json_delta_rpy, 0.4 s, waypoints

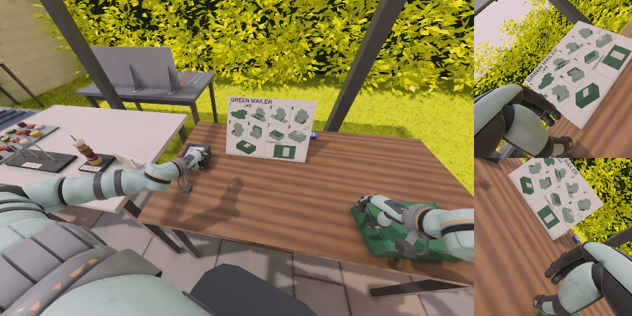R 420 -189 183, 4 3 -100, 86 50 5, 26, tips 13 20 104, 18 58 105, 4 59 105. L 423 349 157, 50 -2 -87, -87 7 -50, 26, tips 13 -20 104, 18 -59 105, 3 -59 105. Base. Head 26 42. Camera 108 37 620, 61 32 -72, 43 -90 -3

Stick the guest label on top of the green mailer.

{"right": {"position": {"x": -0.5, "y": 0.1, "z": 0.3}, "rotation": {"roll": 0.0, "pitch": -0.1, "yaw": 0.0}, "thumb": {"thumb_x": 0.1, "thumb_y": 0.5, "thumb_z": 0.2}, "index": {"index_x": 0.0, "index_y": 0.2, "index_z": 0.0}, "middle": {"middle_x": 0.0, "middle_y": -0.4, "middle_z": 0.2}}, "left": {"position": {"x": 2.6, "y": 111.3, "z": -26.3}, "rotation": {"roll": -2.3, "pitch": -20.0, "yaw": 19.5}, "thumb": {"thumb_x": 0.1, "thumb_y": 0.2, "thumb_z": 0.0}, "index": {"index_x": -0.3, "index_y": 0.3, "index_z": 0.2}, "middle": {"middle_x": 0.0, "middle_y": -0.1, "middle_z": 0.1}}, "base": {"forward": -0.1, "left": 0.0, "turn_left": 0.0}}
